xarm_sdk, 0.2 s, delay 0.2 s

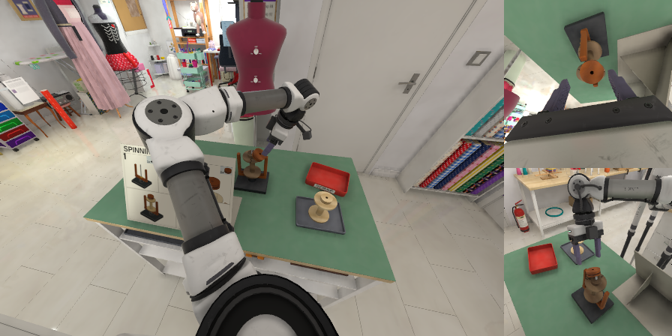R 772 57 232, 12 40 -91, -99 9 -9, 72. Camera 251 16 612, 71 14 -69, 19 -98 0
arm.set_servo_cartesian([771.7, 56.5, 232.0, -174.5, 24.2, -93.0])
arm.set_gripper_position(554)

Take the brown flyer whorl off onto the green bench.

arm.set_servo_cartesian([767.5, 73.6, 203.7, -179.9, 36.0, -105.9])
